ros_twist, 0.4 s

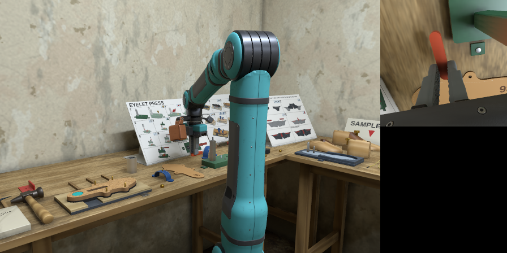R 392 -366 61, 0 1 -100, -96 28 1, 13. Camera -189 782 386, 46 -87 -17, -89 -46 0

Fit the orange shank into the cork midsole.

twist: {linear: {x: 0.059, y: 0.246, z: 0.068}, angular: {x: -0.01, y: -0.01, z: -0.02}}
gripper: {position: 0.000}
